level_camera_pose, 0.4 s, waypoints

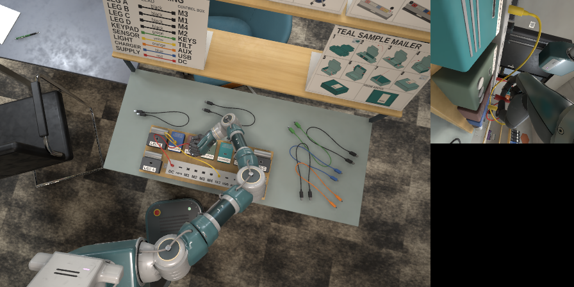R -129 1209 193, -89 43 14, -21 -11 -97, 0, tips 17 35 106, 20 56 108, 7 45 62, -10 44 56, -22 42 51. Base. Camera 2155, -1 99 16, 100 1 0
R468802298411543514479489403000t500500500i500500500m500500500r500500500l500500500 B500500500

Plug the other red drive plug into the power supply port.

R468805298411543514479489403000t504513493i501489494
